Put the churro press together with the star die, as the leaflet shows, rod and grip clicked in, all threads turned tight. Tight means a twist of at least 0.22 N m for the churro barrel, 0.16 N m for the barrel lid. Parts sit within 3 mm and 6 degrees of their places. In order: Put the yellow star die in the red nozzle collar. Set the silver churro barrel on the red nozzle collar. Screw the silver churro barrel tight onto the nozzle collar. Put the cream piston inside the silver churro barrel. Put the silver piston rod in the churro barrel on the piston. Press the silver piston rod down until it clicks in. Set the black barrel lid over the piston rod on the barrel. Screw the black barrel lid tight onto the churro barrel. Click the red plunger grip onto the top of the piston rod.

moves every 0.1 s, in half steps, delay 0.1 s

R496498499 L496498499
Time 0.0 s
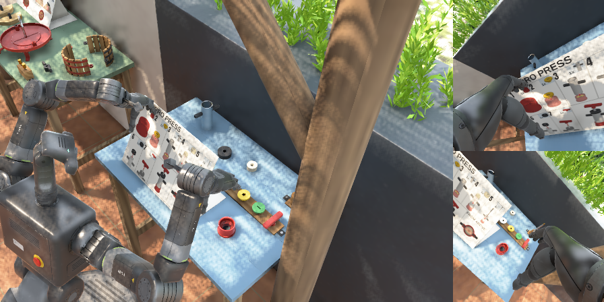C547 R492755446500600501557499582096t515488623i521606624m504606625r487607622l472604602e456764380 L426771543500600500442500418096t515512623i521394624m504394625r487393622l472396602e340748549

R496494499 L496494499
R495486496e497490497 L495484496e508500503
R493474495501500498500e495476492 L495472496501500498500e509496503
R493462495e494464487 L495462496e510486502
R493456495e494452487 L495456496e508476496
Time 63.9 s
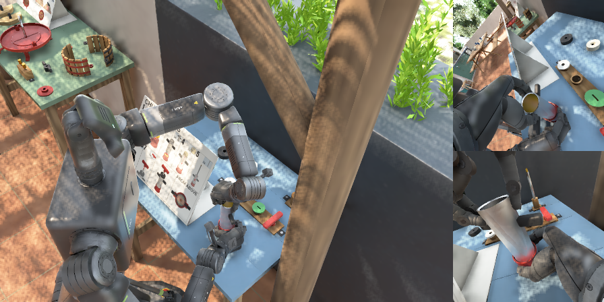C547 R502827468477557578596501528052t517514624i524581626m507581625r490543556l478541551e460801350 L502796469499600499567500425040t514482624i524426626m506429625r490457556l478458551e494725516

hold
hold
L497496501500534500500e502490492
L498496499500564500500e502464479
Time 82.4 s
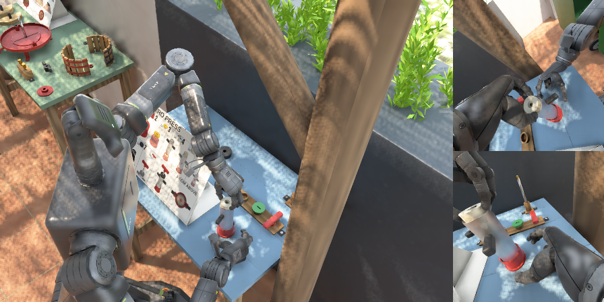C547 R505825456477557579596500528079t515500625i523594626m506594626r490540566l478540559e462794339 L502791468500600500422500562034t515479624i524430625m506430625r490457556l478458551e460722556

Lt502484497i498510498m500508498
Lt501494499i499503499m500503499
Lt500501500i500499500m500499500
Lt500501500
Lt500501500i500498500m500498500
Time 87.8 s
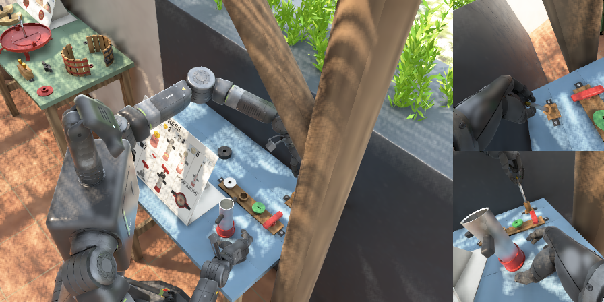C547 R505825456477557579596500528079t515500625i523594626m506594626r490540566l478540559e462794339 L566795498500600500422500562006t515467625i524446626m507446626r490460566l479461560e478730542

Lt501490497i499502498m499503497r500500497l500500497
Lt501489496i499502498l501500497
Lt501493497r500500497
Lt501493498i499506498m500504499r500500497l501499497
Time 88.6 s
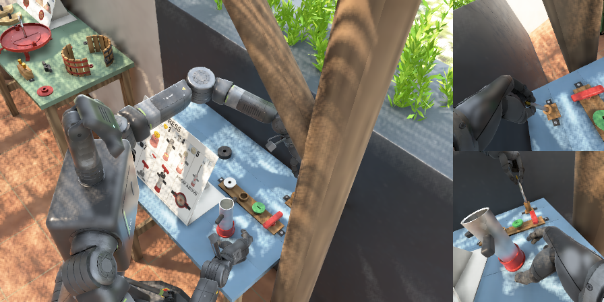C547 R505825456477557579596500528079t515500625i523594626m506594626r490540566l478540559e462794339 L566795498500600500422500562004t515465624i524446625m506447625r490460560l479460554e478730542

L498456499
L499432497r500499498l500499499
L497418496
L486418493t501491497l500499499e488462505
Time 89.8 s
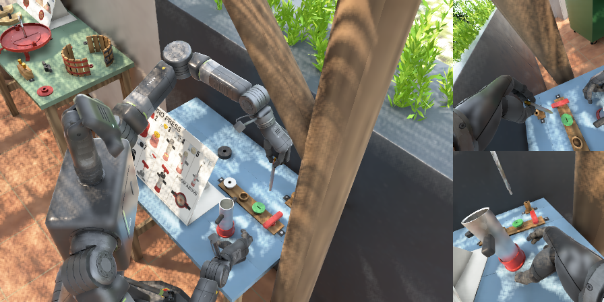C547 R505825456477557579596500528079t515500625i523594626m506594626r490540566l478540559e462794339 L537760485501600500422501562003t515464624i524446626m506448625r490457556l478458551e462712553

L384456445
L382466445
L387476445
L403484452e481480502
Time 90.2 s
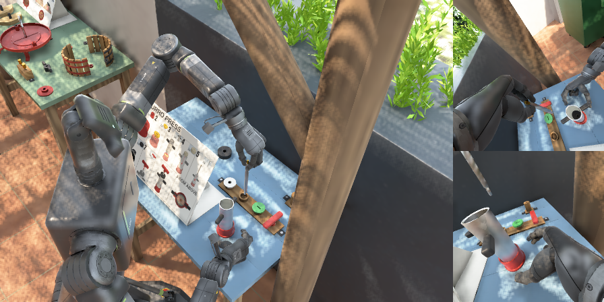C547 R505825456477557579596500528079t515500625i523594626m506594626r490540566l478540559e462794339 L514753475501600500422501562003t515464624i524446626m506448625r490457556l478458551e453708556

L428490465e487480498
L458494477
L481496489
hold
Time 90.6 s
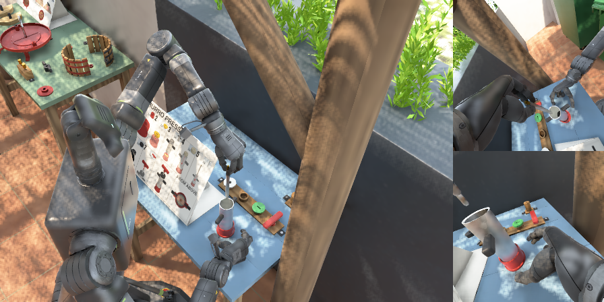C547 R505825456477557579596500528079t515500625i523594626m506594626r490540566l478540559e462794339 L501751469501600500422500562003t515464624i524446626m506448625r490457556l478458551e450704556

hold
hold
hold
L503518495
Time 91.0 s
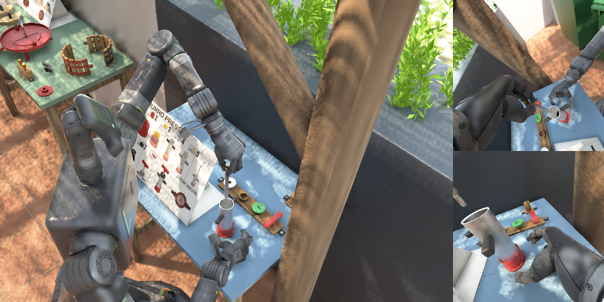C547 R505825456477557579596500528079t515500625i523594626m506594626r490540566l478540559e462794339 L501751469500600500422500562003t515464624i524446626m506448625r490457556l478458551e451704556

L504542491
L504566493
L502578496
L498586499e517532502
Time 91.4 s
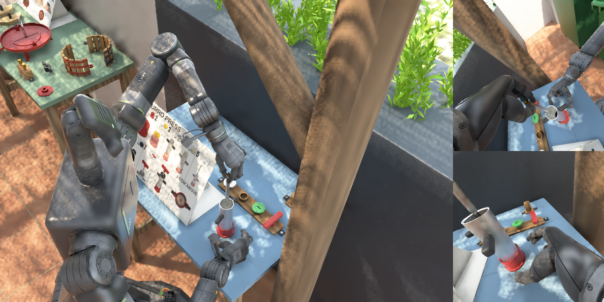C547 R505825456477557579596500528079t515500625i523594626m506594626r490540566l478540559e462794339 L502761468500600500422500562003t515464624i524446626m506448625r490457556l478458551e453706556

L498586499e518528500
L498572499e516524499
L499556497t500489496i498507497m500504498
L499540497
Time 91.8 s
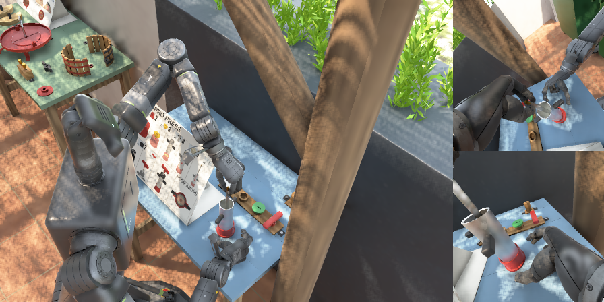C547 R505825456477557579596500528079t515500625i523594626m506594626r490540566l478540559e462794339 L502777468500600500422500562003t515464624i524446626m506448625r490457556l478458551e457712556

L498530499
L498522499
L498520499
hold
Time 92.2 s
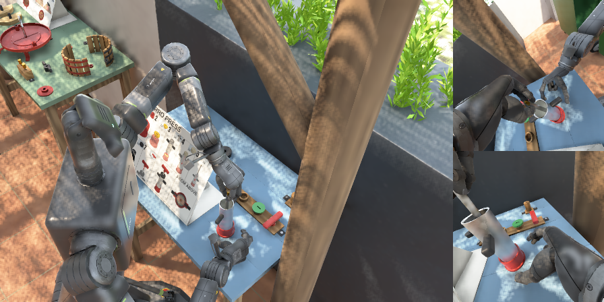C547 R505825456477557579596500528079t515500625i523594626m506594626r490540566l478540559e462794339 L502784468500600500422500562003t515464624i524446625m506447625r490457556l478458551e458716556

hold
hold
L493504501
L489510504t500492498i499505499m500503499
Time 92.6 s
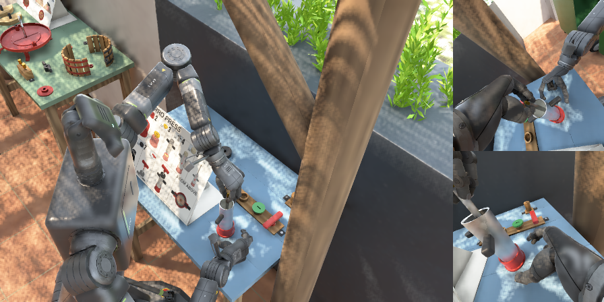C547 R505825456477557579596500528079t515500625i523594626m506594626r490540566l478540559e462794339 L502785468500600500422500562003t515464624i524446625m506447625r490457556l478458551e459717556

Lt500497499i500502499m500501499
Lt500501500i500499500m500499500
Lt500501500m500499500
Lt500502500i499498500m500498500
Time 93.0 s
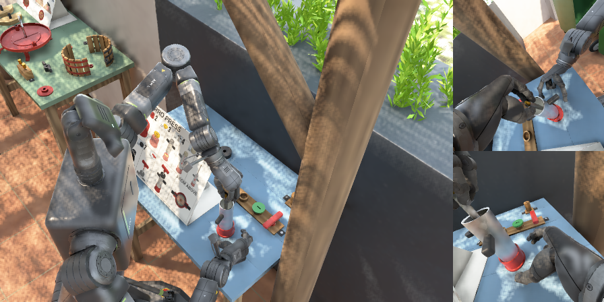C547 R505825456477557579596500528079t515500625i523594626m506594626r490540566l478540559e462794339 L501786469500600500422500562005t515466624i524445626m506446625r490457556l478458551e458718557

Lt500502500i500498500m500497500
Lt500505500i500492500m500492500r500501501l500501501
Lt500506500i500491500m500490500r500501502l500500503
Lt501504500r500502506l501502505
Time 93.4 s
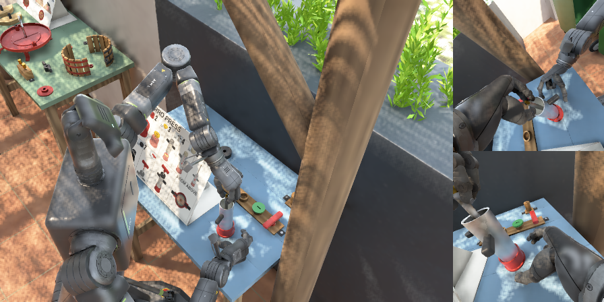C547 R505825456477557579596500528079t515500625i523594626m506594626r490540566l478540559e462794339 L501786469500600500422500562015t514470624i524440626m506440625r490458556l478459552e458718557

Lt501501500r500501504l500501503
L498496499r500501507l501502504
L498480499r500501505
L498462499r500501503l501501503
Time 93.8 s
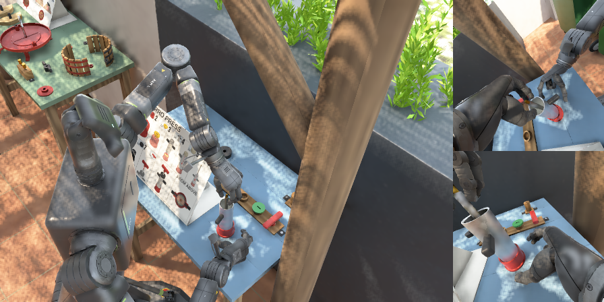C547 R505825456477557579596500528079t515500625i523594626m506594626r490540566l478540559e462794339 L501786469500600500422500562022t515472624i524435626m506435625r490459563l478461557e458718557

L499448497r500500501
L500448496r500500501e490472497
L511456487l500500501e503470488
L519466480e516472481
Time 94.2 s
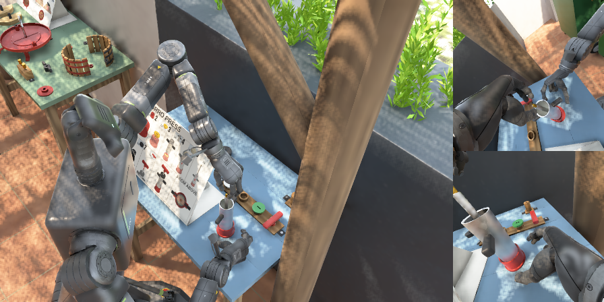C547 R505825456477557579596500528079t515500625i523594626m506594626r490540566l478540559e462794339 L501777469500600500422500562022t515472624i524435626m506435625r490460566l479461559e456714557

L520480478
L514490485
hold
L501498498
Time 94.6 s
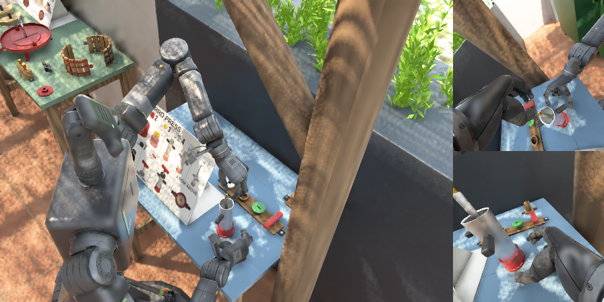C547 R505825456477557579596500528079t515500625i523594626m506594626r490540566l478540559e462794339 L505773465500600500422500562022t515472624i524435626m506435625r490460566l479461560e459710554

hold
hold
hold
L498512499
L497524501
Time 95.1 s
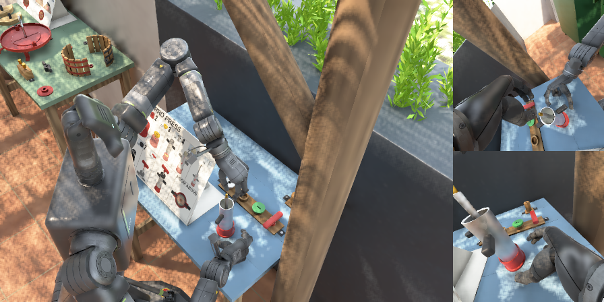C547 R505825456477557579596500528079t515500625i523594626m506594626r490540566l478540559e462794339 L505773465500600500422500562022t515472624i524435626m506435625r490460566l479461560e459710554

L497530501
L498524499
L498520499
L498520499
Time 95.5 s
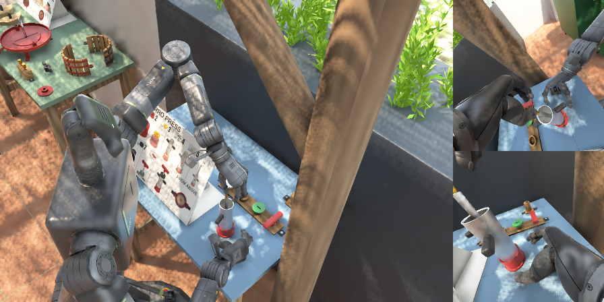C547 R505825456477557579596500528079t515500625i523594626m506594626r490540566l478540559e462794339 L505778466500600500422500562022t515472624i524435626m506435625r490460566l479461560e460712554

L498524499
L497530501499498502500t500504502
Lt500508503
Lt500513504
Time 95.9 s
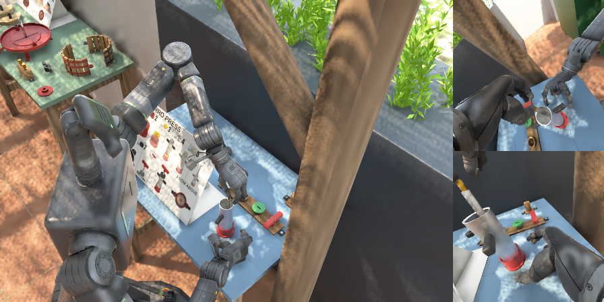C547 R505825456477557579596500528079t515500625i523594626m506594626r490540566l478540559e462794339 L505780465501600500422501562013t515462621i524435626m506435625r490460566l479461560e461714554

L498524504t500517505
Lt500519505
Lt500520505
Lt501521505
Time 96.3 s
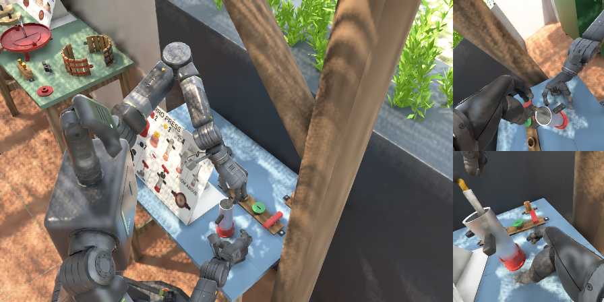C547 R505825456477557579596500528079t515500625i523594626m506594626r490540566l478540559e462794339 L505780465501600499421501562014t515463622i524435626m506435625r490460566l479461560e461714554

Lt501519504
L500532504t502519504
hold
L499536506t504513503
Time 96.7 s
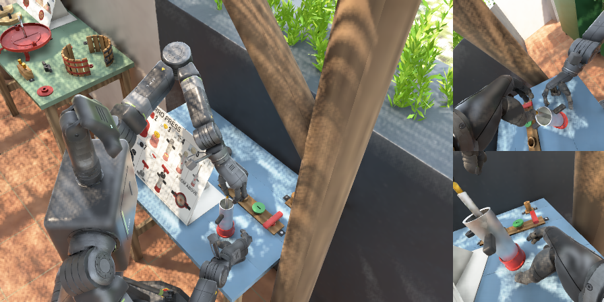C547 R505824456477557579596500528079t515500625i523594626m506594626r490540566l478540559e462794339 L505779465501600499422501562024t513474624i524435626m506435625r490460566l479461560e461713553

Lt505511502
Lt506510502
Lt506509502
Lt506508502
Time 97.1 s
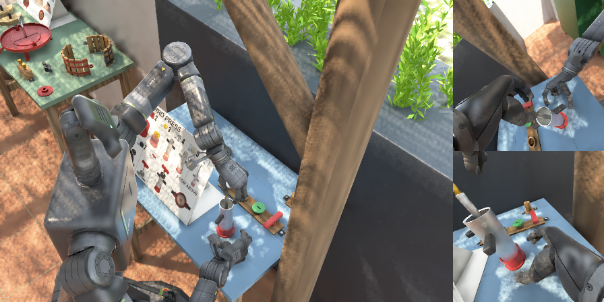C547 R505824456477557579596500528079t515500625i523594626m506594626r490540566l478540559e462794339 L505779465500600500422500562026t513476625i524435626m506435625r490460566l479461560e462713553

L496518507t506507501
L497492505t506507501e488494505
L496478507t506506501
L492472507t503502500
L483482512t498493499
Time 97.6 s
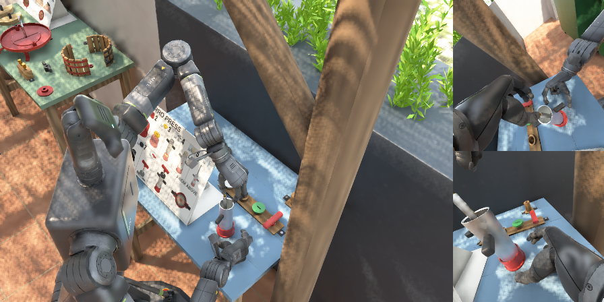C547 R505825456477557579596500528079t515500625i523594626m506594626r490540566l478540559e462794339 L505777466499600500421499562031t519481626i524435626m506435625r490460566l479461560e460711554

L475498515t496491498
L480520513
L490540506
L497550501
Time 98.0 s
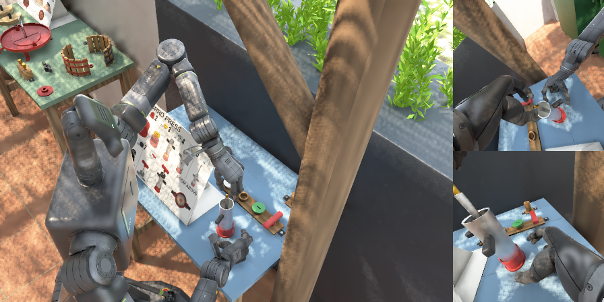C547 R505825456477557579596500528079t515500625i523594626m506594626r490540566l478540559e462794339 L501777469500600499421500562024t516473625i524435626m506435625r490460566l479461560e456713557

L501548498
L501532498
hold
hold
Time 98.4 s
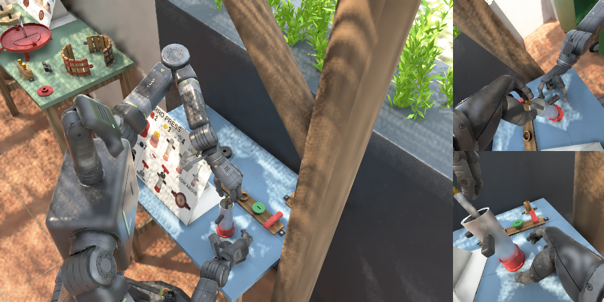C547 R505825456477557579596500528079t515500625i523594626m506594626r490540566l478540559e462794339 L501786469500600499421500562023t516472624i524435626m506435625r490460566l479461560e458718557

Li500502500m500501500
Lt499496500i500505500m500505500
Li500505500
Lt500495500i500506500m500505500
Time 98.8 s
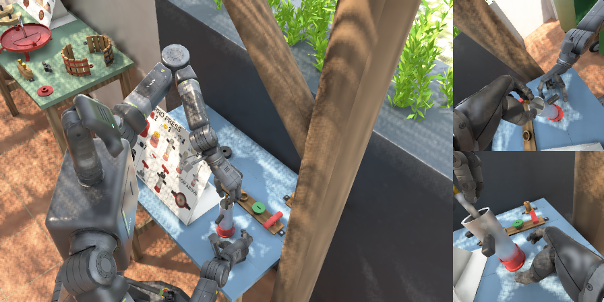C547 R505825456477557579596500528079t515500625i523594626m506594626r490540566l478540559e462794339 L501786469500600499421500562018t515470624i524438626m506437625r490460566l479461560e458718557

Lt500495500i500506500m500505500
Lt500496500i500506500m500505500
Lt500496500i500506500m500505500
Lt500495500i500504500m500505500
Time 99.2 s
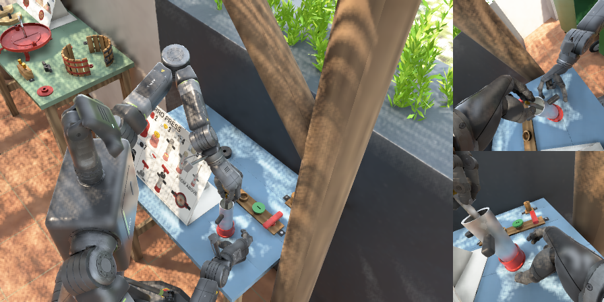C547 R505825456477557579596500528079t515500625i523594626m506594626r490540566l478540559e462794339 L501786469500600499421500562007t515465625i524444626m506443626r490460566l479461560e458718557

Lt500500499i500501499m500503500
Lt501495498i499504498m500502498r500500499
Lt501490497i498506498m500503497r500500497l500499498
Lt501486496i498507498m500504497l501500497
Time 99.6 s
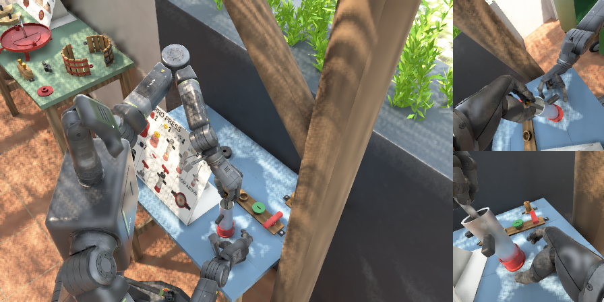C547 R505825456477557579596500528079t515500625i523594626m506594626r490540566l478540559e462794339 L501786469500600499421500562005t515465624i524446626m506445625r490460566l479461560e458718557

Lt501488496m500505498r500500497l501499497
L499486497r500500497l501499497
L499468497r500500497e494480499
L499444497r500500497l500500498e487470500
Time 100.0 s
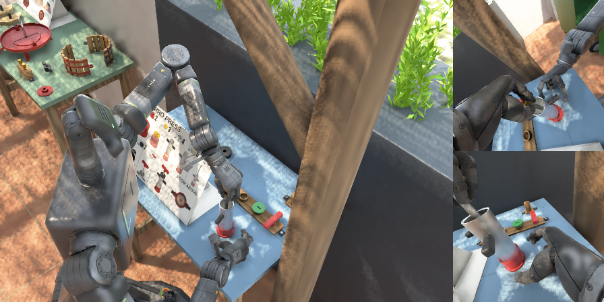C547 R505825456477557579596500528079t515500625i523594626m506594626r490540566l478540559e462794339 L501785469500600499421500562003t515464624i524446626m506445625r490460562l479460556e458718557

L496426498r500500497l500500498e480464499
L498416499e478464500
L498414499r500499498l500499498
L499426497
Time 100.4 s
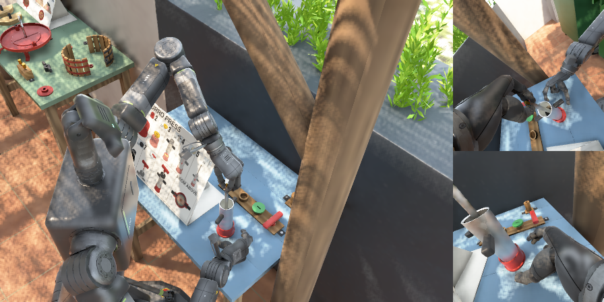C547 R505825456477557579596500528079t515500625i523594626m506594626r490540566l478540559e462794339 L501771469500600499421500562003t515464624i524446626m506445625r490460559l479460553e454711557

L499446497
L499468497r499499499l500499499
L498486499
hold
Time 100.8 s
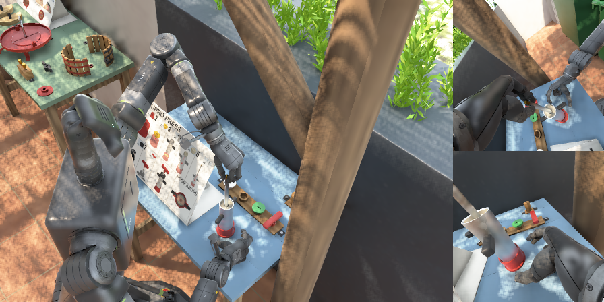C547 R505825456477557579596500528079t515500625i523594626m506594626r490540566l478540559e462794339 L501761469500600499421500562003t515464624i524446626m506445625r490459557l478458552e452708557

Lr500499499l500500499
hold
L499498497
hold
hold
L499498497
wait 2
L499522497
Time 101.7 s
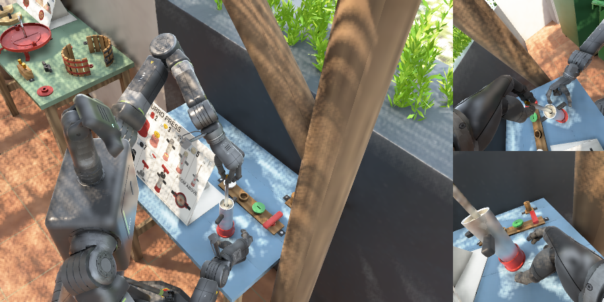C547 R505825456477557579596500528079t515500625i523594626m506594626r490540566l478540559e462794339 L501762469500600499421500562003t515464624i524446626m506445625r490458556l478458551e452708557

L498550499
L498576499e516524499
L500582500e519528498
L499580497e521528497
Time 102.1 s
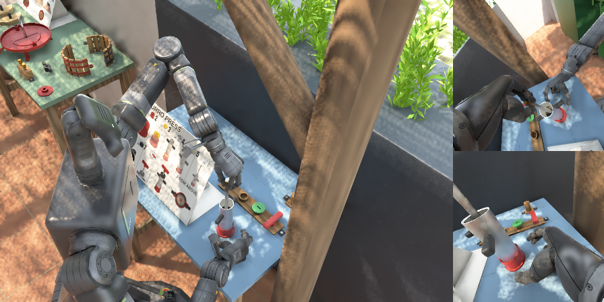C547 R505825456477557579596500528079t515500625i523594626m506594626r490540566l478540559e462794339 L501772469500600500421500562003t515464624i524446626m506445625r490458556l478458551e454711557

L499566497
L499546497
L498532499t502492498i499505498m499504498
L496516498t500497499i500502499m500501499
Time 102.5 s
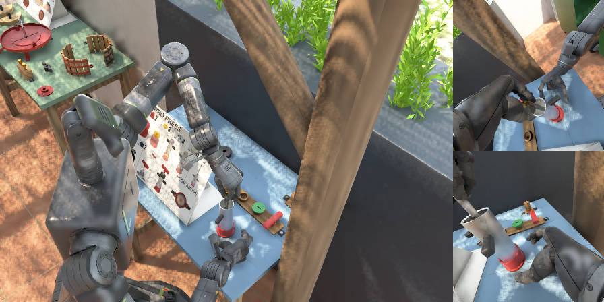C547 R505825456477557579596500528079t515500625i523594626m506594626r490540566l478540559e462794339 L501785469500600499421500562003t515464624i524446626m506445625r490458556l478458551e458716557

Lt500501500i500499500m500499500
Lt500501500i500498500m500498500
Lt500502500i499498500m500498500
Lt500502500i499498500m500497500
Lt500505500i500493500m500493500r500501501l500501501
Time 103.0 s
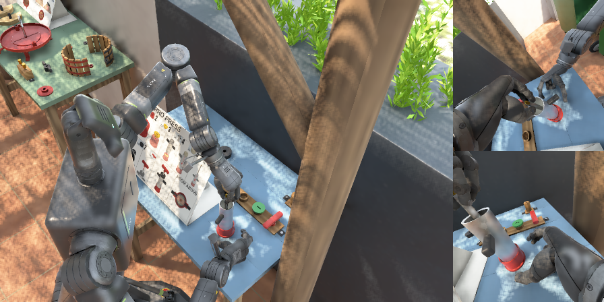C547 R505825456477557579596500528079t515500625i523594626m506594626r490540566l478540559e462794339 L501787469500600499421500562007t515466624i524444626m506443625r490458556l478458551e458717557

Lt500507500i500489499m500491500r500503503
Lt500504500i500492499m500494500r500501506l501502505
Li500496500r500501505l501501504
L501492498l501502504
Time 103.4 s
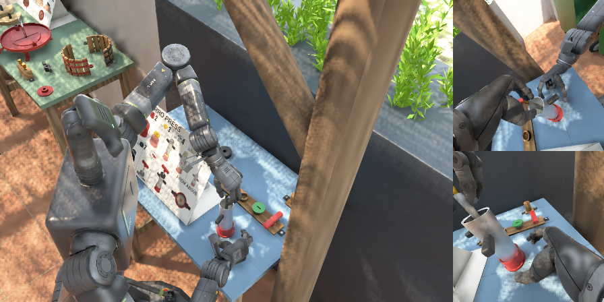C547 R505825456477557579596500528079t515500625i523594626m506594626r490540566l478540559e462794339 L501787469500600499421500562022t515472624i524435625m506435625r490460559l478460553e458717557

L501468498r500500502l501501503
L505442504500502500500t500503500i500498500m500497500r500500502
L528436525500506500500t500508500i500492500m500492500r500500502
L554446553500510500500t500513500i500487500m500487500r500500502l500500502
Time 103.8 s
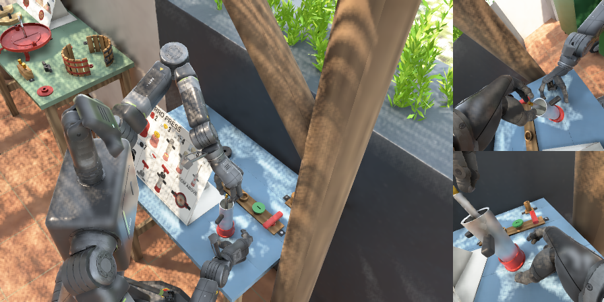C547 R505825456477557579596500528079t515500625i523594626m506594626r490540566l478540559e462794339 L501781469500600499422500562023t515472624i524434626m506434625r490460563l479461557e456715557

L566470584500512500500t500517500i500484500m500484500r500500502
L560492605500514500500t500518500i500483500m500483500e447528530
L533518619500516500500t500515500i500487500m500486500e438540532
L506534623501516498500
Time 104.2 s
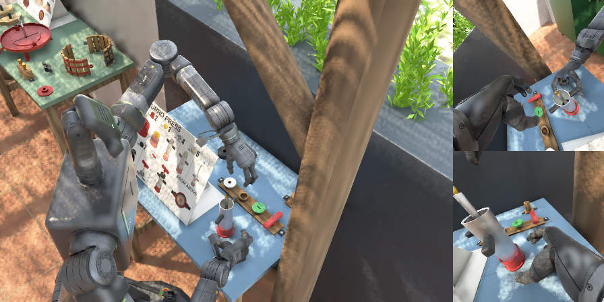C547 R505825456477557579596500528079t515500625i523594626m506594626r490540566l478540559e462794339 L513775484499600499427500568059t515490624i524416626m506416625r490460566l479462559e447718562

L488546625503514499500
L481548624503514499500
L479552624502514501500i500499500
L479556619500512500500
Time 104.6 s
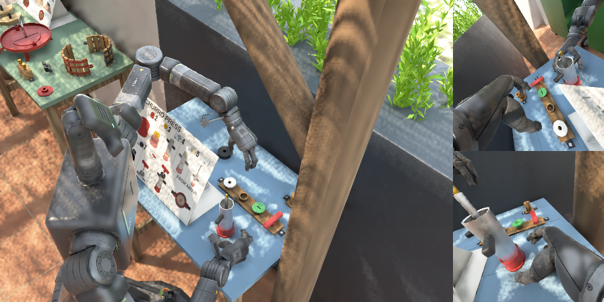C547 R505825456477557578596500528079t515500625i523594626m506594626r490540566l478540559e462794339 L513783510500600499433500575076t515499624i524408626m506408625r490460566l479462559e432728568

L479560616500512500500
L475564615503512499500
L472570611503512499500
L470574606503512499500
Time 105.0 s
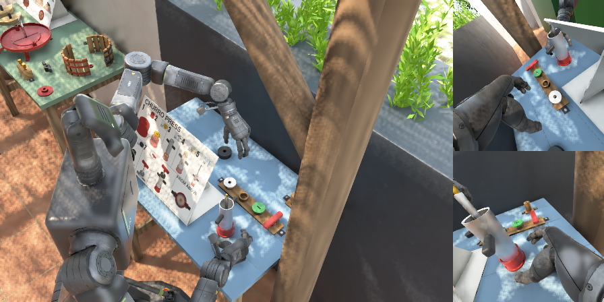C547 R505825456477557579596500528079t515500625i523594626m506594626r490540566l478540559e462794339 L508795534500600499440501580077t515499624i524408626m506408625r490460566l479462559e422735570

L471572600502510501500
L473568591502510501500
L478554572
L485538548501506498500
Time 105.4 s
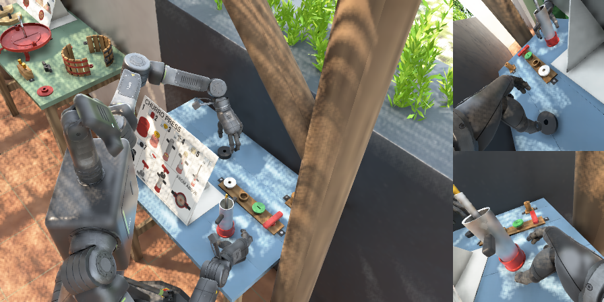C547 R505825456477558578596500528079t515500625i523594626m506594626r490540566l478540559e462794339 L502810555499600499445500584077t515499624i524408626m506408625r490460566l479462559e421736570

L493518523
L498504508
hold
hold
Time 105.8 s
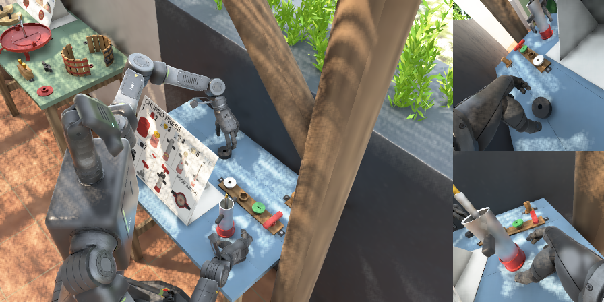C547 R505825456477557579596500528079t515500625i523594626m506594626r490540566l478540559e462794339 L500816562500600499448501585077t515499624i524408626m506408625r490460566l479462559e422736570

hold
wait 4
L500520496502500501500
L501544494
L500554496
